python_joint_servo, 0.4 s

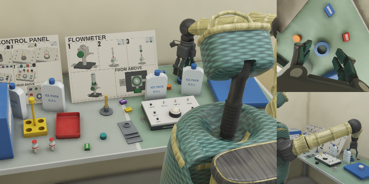R joints 118 31 44 79 121 67 3, 887 -256 66, 1 1 -100, 48 -88 0, 75. Torso joints 507. Camera -678 508 1109, 78 -27 -57, -30 -95 4
arm.servo_j([2.054, 0.546, 0.775, 1.384, 2.114, 1.171, 0.055])
arm.gripper.move(0.075)
torso.move(0.507)

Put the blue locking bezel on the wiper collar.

arm.servo_j([2.036, 0.554, 0.765, 1.405, 2.096, 1.137, 0.067])
